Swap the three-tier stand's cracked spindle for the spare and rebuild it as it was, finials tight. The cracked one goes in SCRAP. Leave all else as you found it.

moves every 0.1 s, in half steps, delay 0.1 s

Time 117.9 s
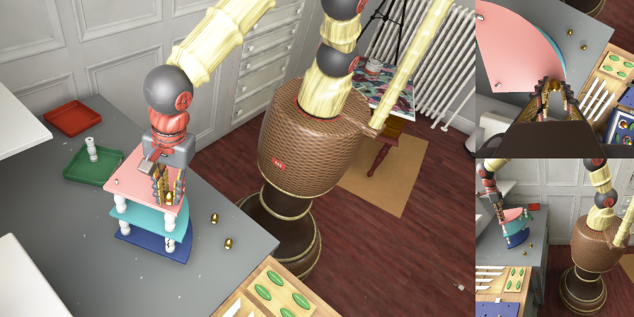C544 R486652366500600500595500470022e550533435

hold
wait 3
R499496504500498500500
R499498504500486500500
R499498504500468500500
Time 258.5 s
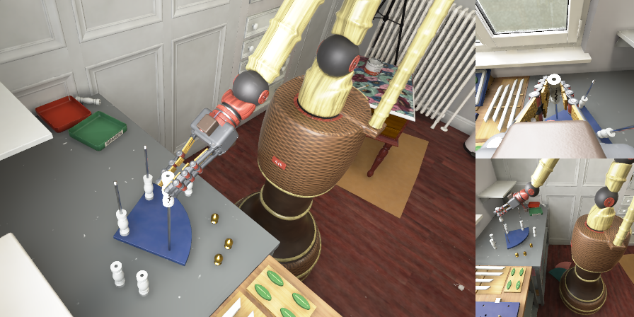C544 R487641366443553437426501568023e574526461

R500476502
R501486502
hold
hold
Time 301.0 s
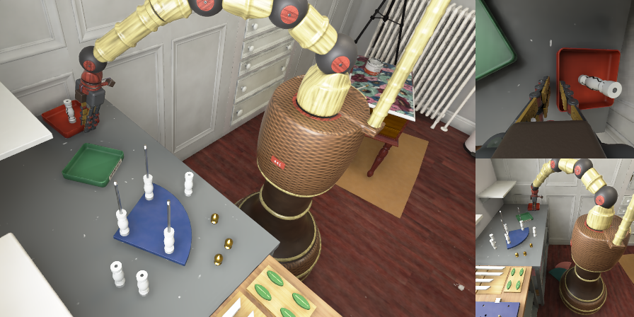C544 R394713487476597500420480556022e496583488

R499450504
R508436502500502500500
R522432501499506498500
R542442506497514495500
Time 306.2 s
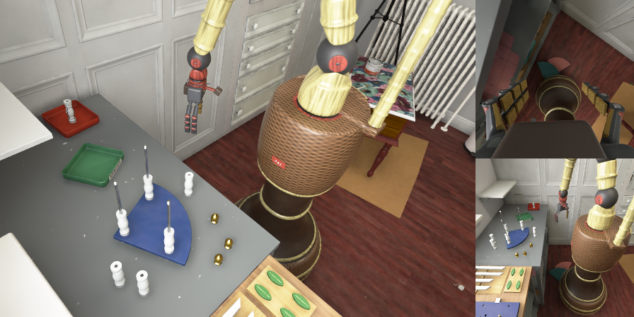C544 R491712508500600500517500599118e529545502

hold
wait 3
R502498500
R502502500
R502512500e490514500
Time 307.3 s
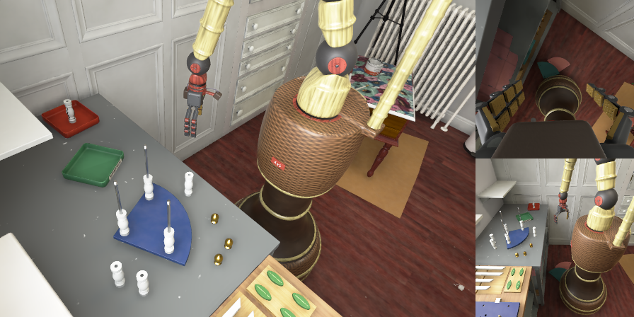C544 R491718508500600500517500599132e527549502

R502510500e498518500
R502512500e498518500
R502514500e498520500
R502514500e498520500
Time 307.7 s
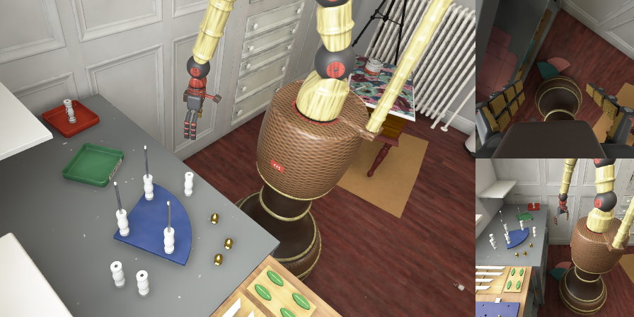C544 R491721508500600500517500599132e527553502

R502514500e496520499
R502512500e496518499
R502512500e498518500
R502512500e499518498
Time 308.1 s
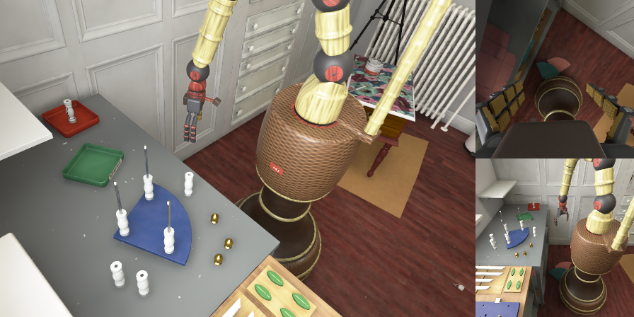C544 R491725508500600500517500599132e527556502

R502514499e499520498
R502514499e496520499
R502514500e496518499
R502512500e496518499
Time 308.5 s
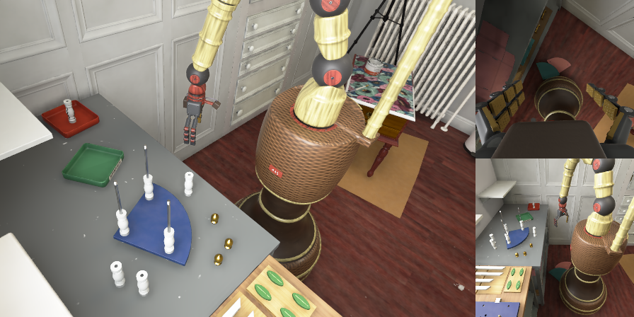C544 R491728508500600500517500599132e527560502

R502512500e498518500
R502512500e498518500
R504512501e498518500
R502512500e498516500
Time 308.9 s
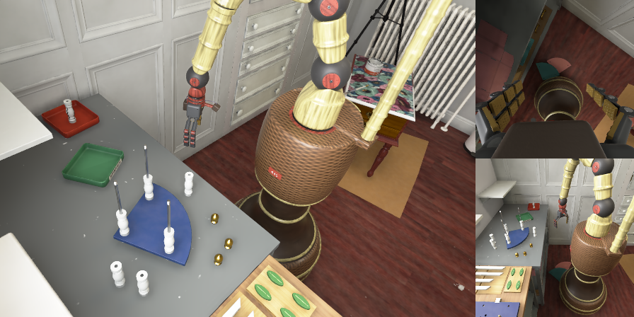C544 R491731508500600500517500599132e527563502

R502512500e498518500
R502512500e498518500
R502512500e498518500
R502512499e498518500
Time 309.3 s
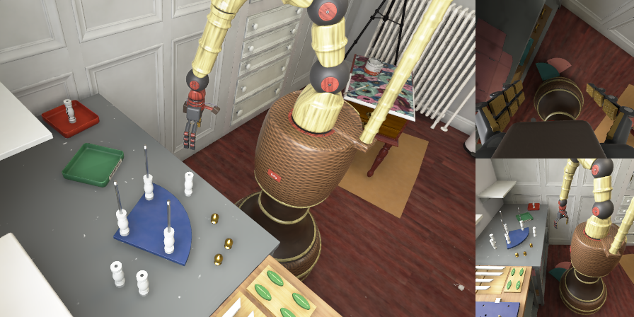C544 R491734508500600500517500599132e527566502

R502516499e496520499
R502516500e496520499
R502514500e496520499
R502508500e498514500
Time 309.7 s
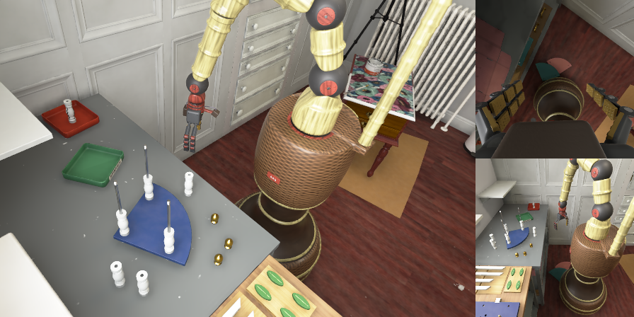C544 R491738508500600500517500599132e527569502

R502506500e498512500
R502508500e496514499
R502508500e496514499
R502506500e498512500
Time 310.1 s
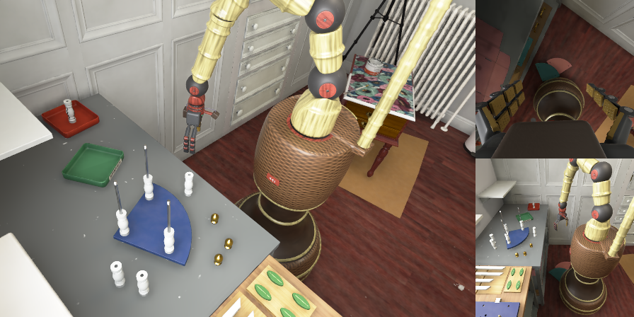C544 R491740508500600500517500599132e527572502

R502508500e498514500
R502510499e498514500
R502510499e496516499
R502506500e498512500
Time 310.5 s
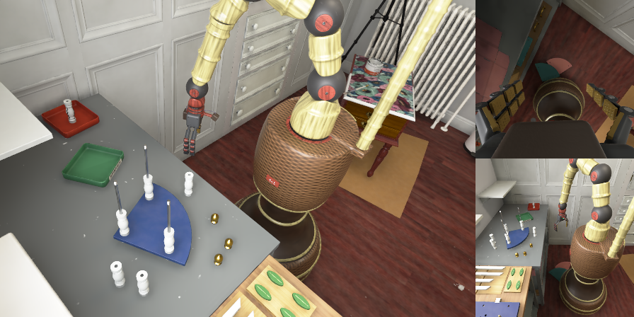C544 R491742508500600500517500599132e527574502

R502506500e498512500
R502508500e496514499
R502508500e496514499
R502508500e498512500
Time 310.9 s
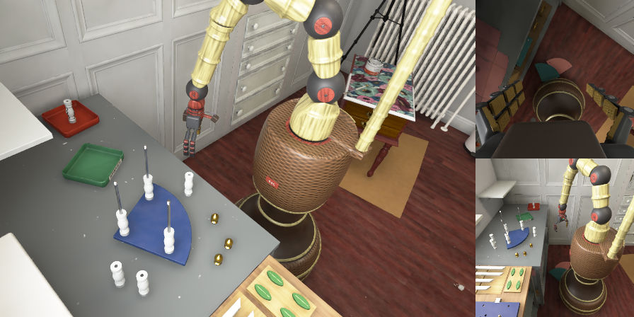C544 R491744508500600500517500599132e527576502

R502508500e498514500
R502508500e498514500
R502510500e496514499
R502508500e496514499
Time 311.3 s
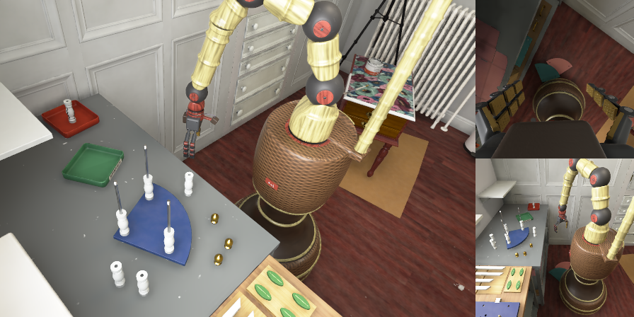C544 R491747508500600500517500599132e527578502

R502506499e498512500
R502504500e500510498
R502508500e498514500
R502510500e496516499
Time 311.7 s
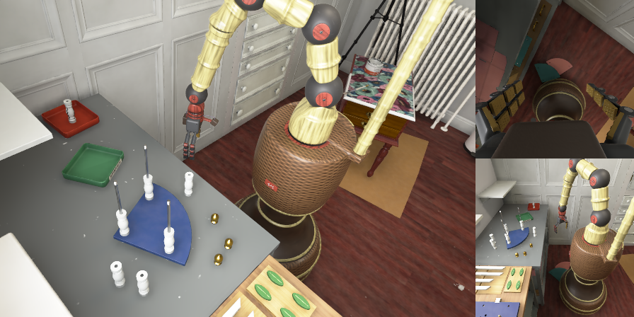C544 R491749508500600500517500599132e527580502

R502510500e496514499
R502506500e498512500
R502504500e498510500
R502504499e499510498
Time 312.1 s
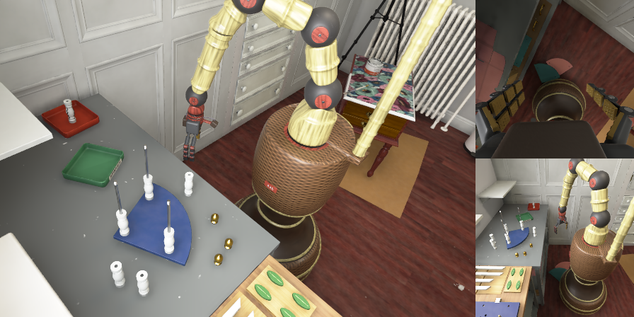C544 R491751508500600500517500599132e527583502

R502508499e496512499
R502508500e496512499
R502506500e498512500
R502506500e498512500
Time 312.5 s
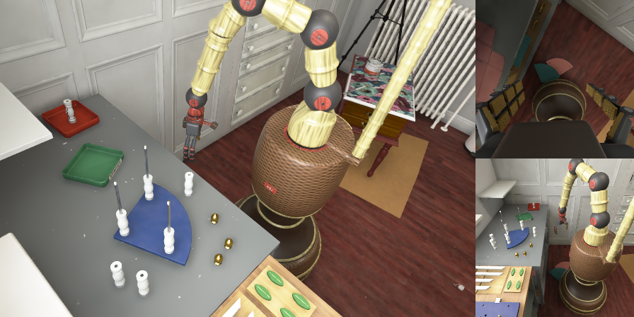C544 R491753508500600500517500599132e527585502

R502506500e498512500
R502506500e498512500
R502508500e498512500
R502506499e498512500
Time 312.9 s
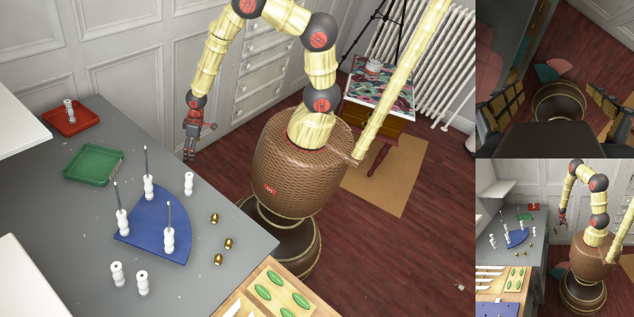C544 R491755508500600500517500599132e527586502

R502504500e498510500
R502504500e498508500
R502504500e496510499
R502504500e496510499
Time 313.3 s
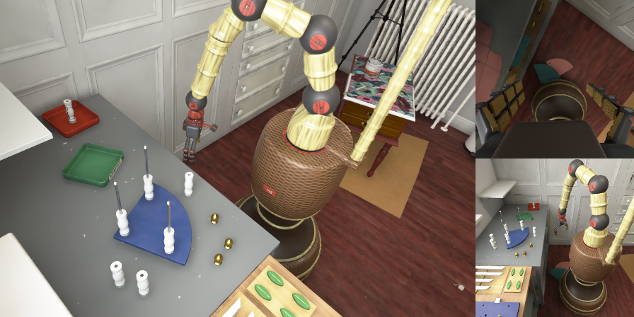C544 R491756508500600500517500599132e527588502

R502504500e496508499
R502504500e496510499
R502504500e498508500
R502502500e499510498
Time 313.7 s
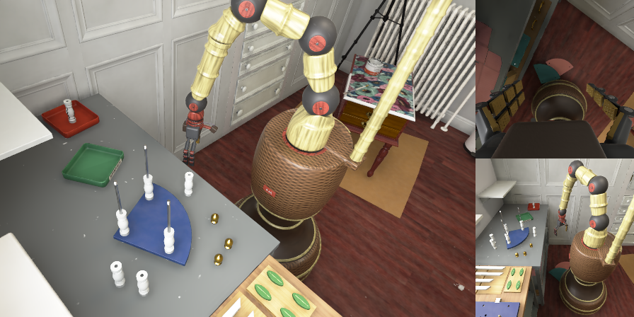C544 R491758508500600500517500599132e527590502

R502502499e499508498
R502502500e498508500
R502504500e496510499
R502504500e496510499
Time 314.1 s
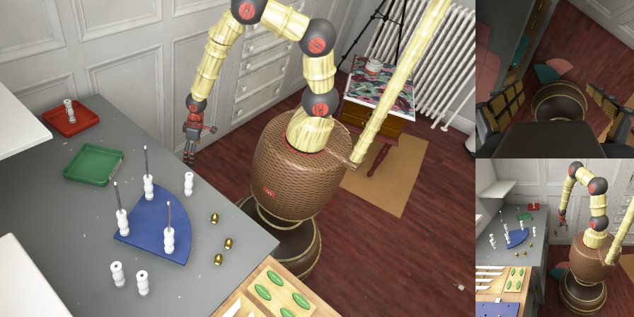C544 R491759508500600500517500599132e527591502

R500504500e496508499
R502502500e504510499
R502512500e498518500
R504512499e496518499
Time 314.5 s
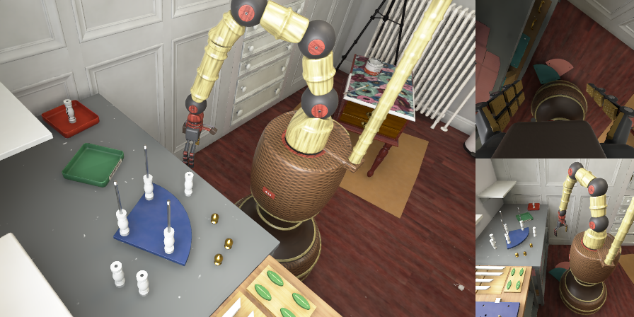C544 R491760508500600500517500599132e527592502

R500508500e494512499
R500504500e496510499
R502504500e496510499
R502502500e498508500
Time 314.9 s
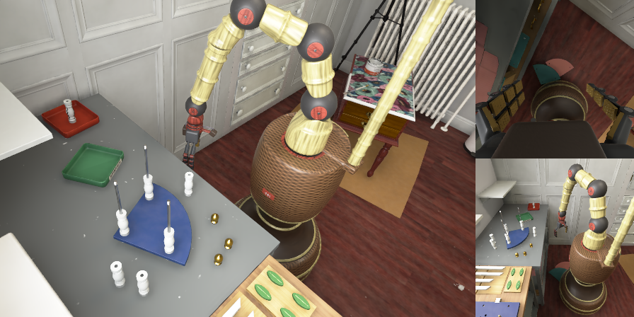C544 R491763508500600500517500599132e527595502

R502502500e498508500
R502502500e498508500
R502502500e498508500
R502504500e504512499
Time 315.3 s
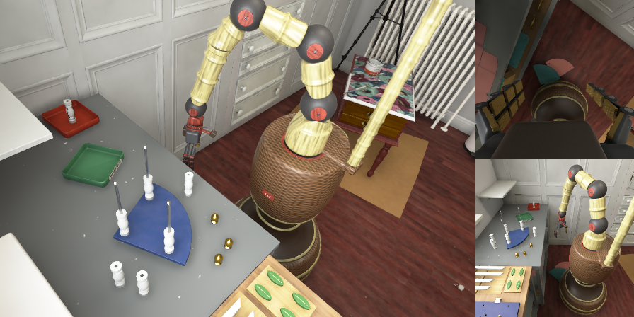C544 R491764508500600500517500599132e527596502

R502514499e502522499
R502520499e500526498
R502520500e498526500
R500518500e494522501
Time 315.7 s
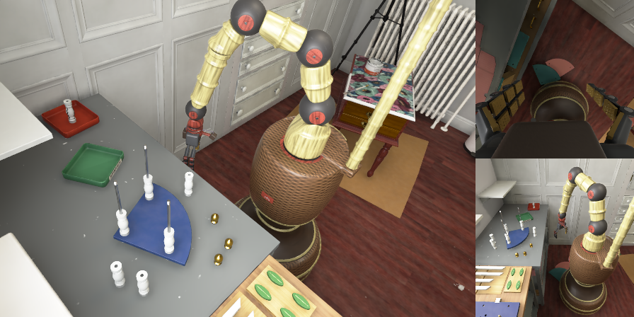C544 R491767508500600500517500599132e527599502

R502512500e498518500
R500504500
hold
hold
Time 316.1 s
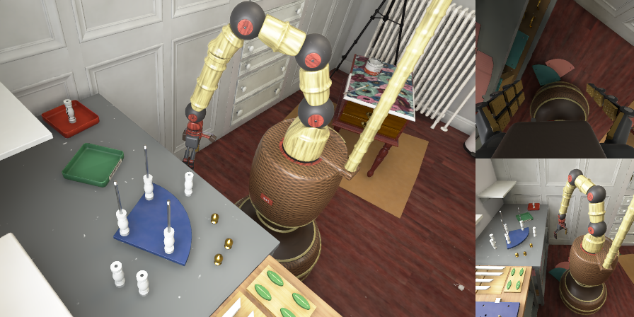C544 R491770508500600500517500599132e528602502

R502498500
hold
hold
R503506503500496500500
R504520507500488500500
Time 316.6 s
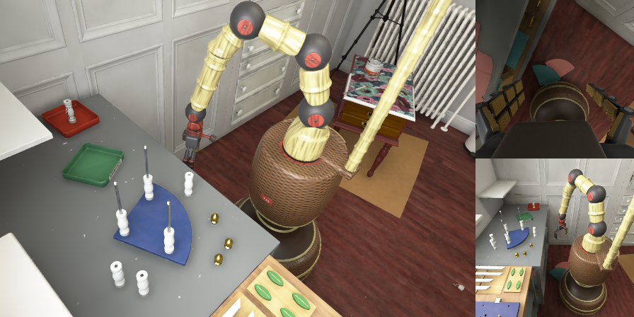C544 R491770508500600500517500599132e527602502

R507544514500476500500
R509562523500464500500
R511584529500452500500
R514598534500444502500
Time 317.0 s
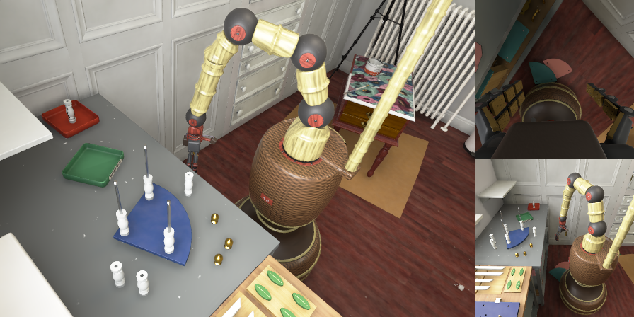C544 R492780511501600500498500600132e523609504

R514606534501440502500
R514606536501440502500
R514608534501440502500
R516608535501442502500
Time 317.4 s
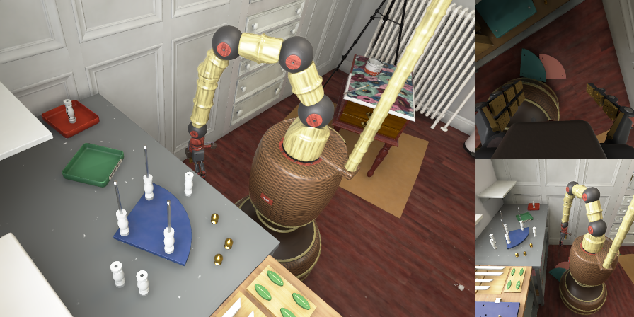C544 R495802518501600500458501591132e515627512

R515608530501444502500
R516608528500446502500
R517610525500450502500
R517612523500452502500
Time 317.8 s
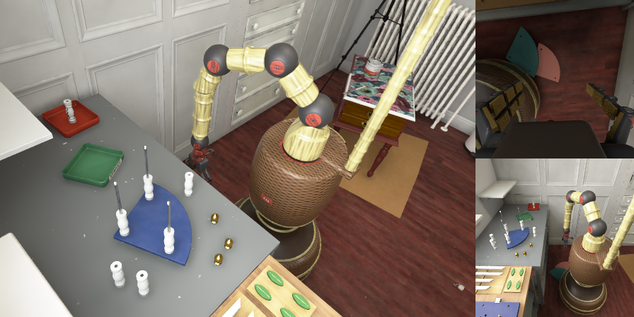C544 R498824524501600500426501567132e509648520

R516612518501456502500
R519612515502458500500
R520610511502460500500
R518612510501462502500
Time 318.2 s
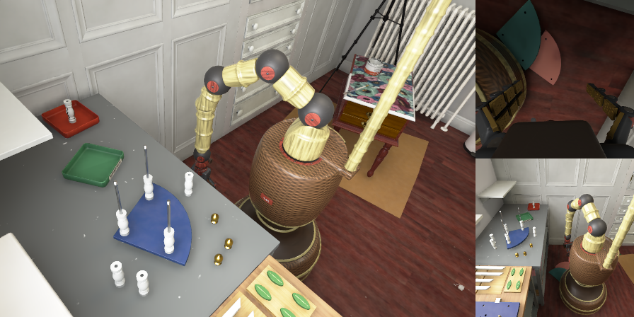C544 R502848527501600500409501542132e511671524

R519612509501464502500
R519612509501464502500
R516606510501466502500
R514598510501468502500
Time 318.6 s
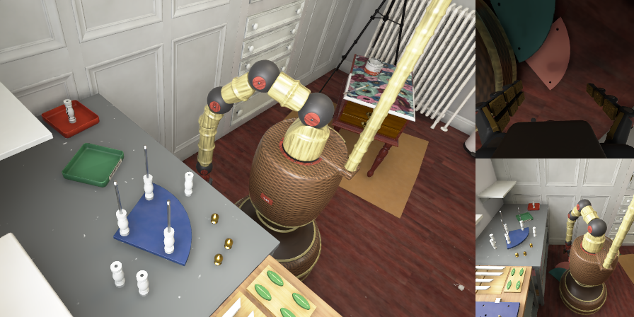C544 R506871528501600500401501517132e515694525

R511580507501472502500
R509562504502478500500
R505540505502486500500
R503524503500492500500
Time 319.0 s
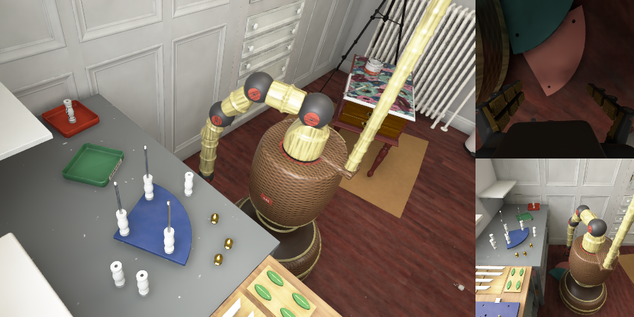C544 R509887529501600500400501498132e518712525

R501510502
hold
hold
hold
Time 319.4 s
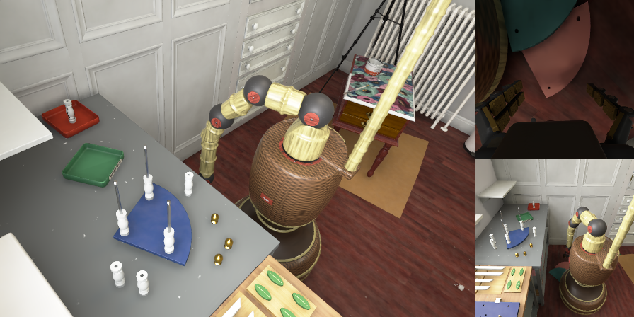C544 R509889530501600500400501496132e518716526

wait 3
R498496500
hold
hold
R502496499
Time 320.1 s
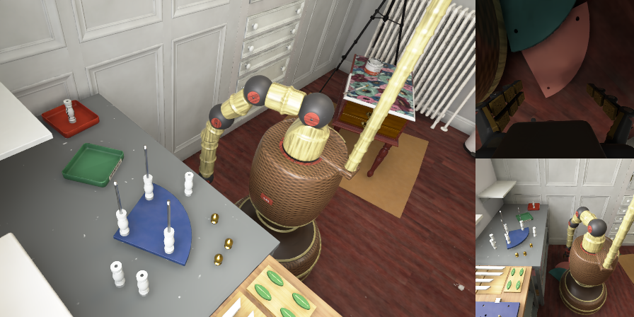C544 R509889530500600500400500496132e518715526

hold
R500496500
R500502500
R501512502
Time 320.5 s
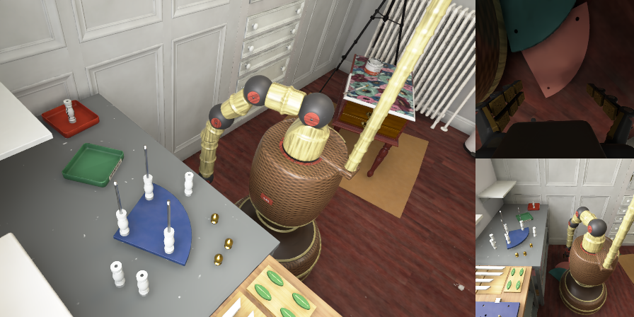C544 R509889530501600500400501496132e518715526

R503528503
R501542504
R503550505
R501552506501502502500
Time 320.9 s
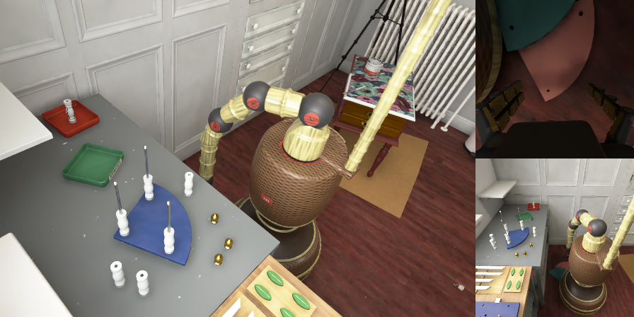C544 R509896530501600500400501496132e518721527

R501544504
R500534500
R498522500
R500518500
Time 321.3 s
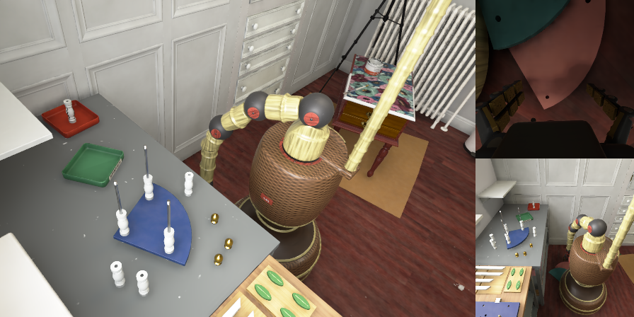C544 R510904531500600500400500497132e519731527

R500514498500498500500
R499510494
R500504492
hold
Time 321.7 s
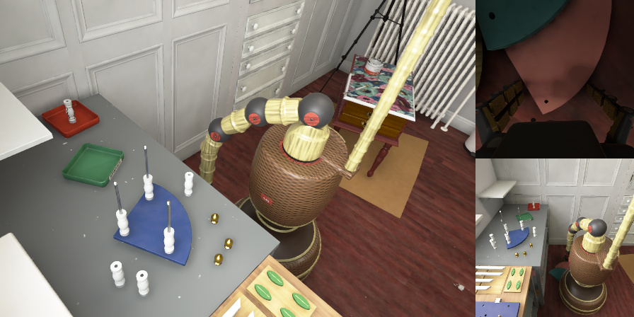C544 R510908530500600500400501496132e519734526

hold
hold
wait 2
R500498498500498500500
hold
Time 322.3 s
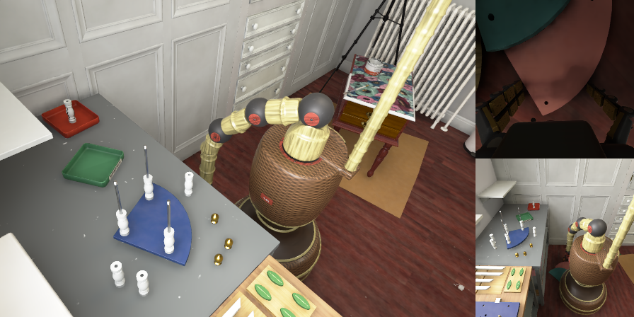C544 R510908530500600500400500496132e519735526

R501498496
hold
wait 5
R504496499
hold
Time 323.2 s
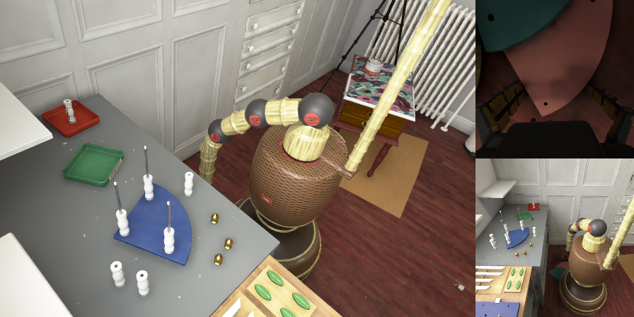C544 R509909529501600500400501495132e519735525

hold
hold
R500496500500500502484
hold
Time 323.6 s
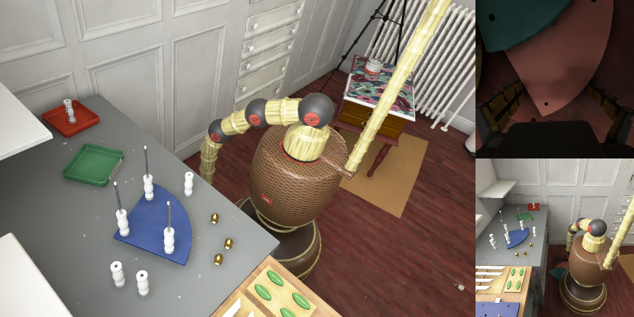C544 R510909529500600500400500495132e519735525

hold
R502496499
hold
hold
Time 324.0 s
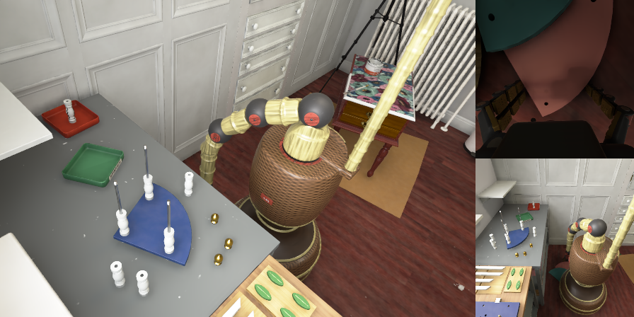C544 R510909529500600500400500495128e519735526

hold
hold
hold
hold
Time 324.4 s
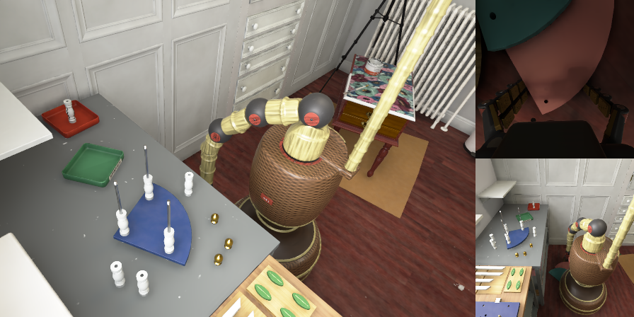C544 R509909530500600500400500495119e519735526

hold
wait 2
R502496500
hold
hold
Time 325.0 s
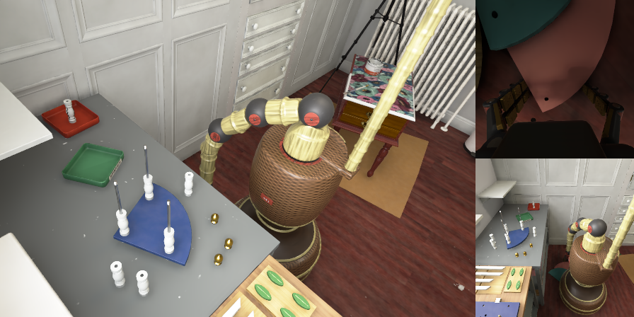C544 R510908530500600500400500495117e519735526

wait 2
R500496498
R500488500
R500480500
R500468502
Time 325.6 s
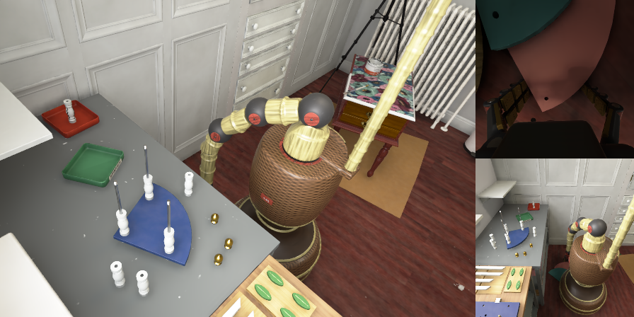C544 R510908529500600500400500495116e519734526

R501462502
R501466502
R501476502
R504486501
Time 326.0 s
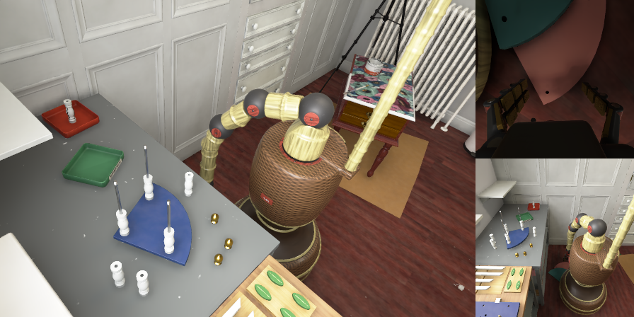C544 R509902530499600500400499496116e520728526

R502492500
hold
hold
R500496492500500500460
